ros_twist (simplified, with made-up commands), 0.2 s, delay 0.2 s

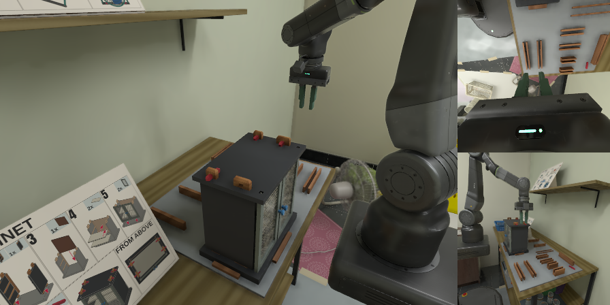R 370 -270 331, 0 -10 -99, 100 0 0, 20. Base. Camera 144 569 614, 46 -75 -48, -85 -52 -2

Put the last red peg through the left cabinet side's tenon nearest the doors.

twist: {linear: {x: 0.000, y: 0.000, z: 0.000}, angular: {x: 0.00, y: 0.00, z: 0.00}}
gripper: {position: 0.020}
cmd_vel: {linear: {x: -0.004, y: -0.187}, angular: {z: 0.00}}
